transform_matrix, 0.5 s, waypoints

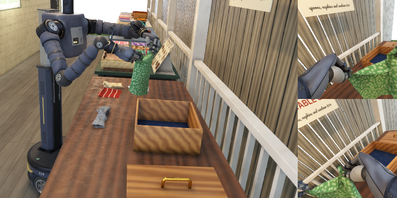R 658 -186 344, 37 83 -41, 91 -41 0, 0, tips 14 39 126, 23 50 126, 5 50 126, -10 43 56, -22 42 51. L 658 15 341, 31 -39 -87, -95 -4 -32, 0, tips 12 -41 125, 24 -47 124, 4 -49 127, -10 -43 56, -22 -42 51. Base. Camera 1338 -1705 686, -35 88 -33, 92 39 8
right matrix: 0.168 0.912 0.373 0.658 0.372 -0.409 0.833 -0.186 0.913 -0.001 -0.408 0.344; gripper: 0.000; thumb: 0.014 0.039 0.126; index: 0.023 0.050 0.126; middle: 0.005 0.050 0.126; ring: -0.010 0.043 0.056; little: -0.022 0.042 0.051
left matrix: -0.086 -0.947 0.308 0.658 -0.920 -0.043 -0.389 0.015 0.382 -0.317 -0.868 0.341; gripper: 0.000; thumb: 0.012 -0.041 0.125; index: 0.024 -0.047 0.124; middle: 0.004 -0.049 0.127; ring: -0.010 -0.043 0.056; little: -0.022 -0.042 0.051
base: 0.000 0.000 0.000

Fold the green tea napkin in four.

right matrix: 0.173 0.907 0.384 0.652 0.369 -0.422 0.828 -0.162 0.913 -0.001 -0.408 0.326; thumb: 0.017 0.062 0.117; index: 0.021 0.041 0.122; middle: 0.005 0.039 0.121; ring: -0.011 0.043 0.056
left matrix: -0.039 -0.929 0.368 0.649 -0.972 -0.051 -0.230 0.021 0.233 -0.366 -0.901 0.370; thumb: 0.017 -0.061 0.117; index: 0.021 -0.038 0.121; middle: 0.005 -0.039 0.120; ring: -0.011 -0.043 0.056; little: -0.021 -0.041 0.052
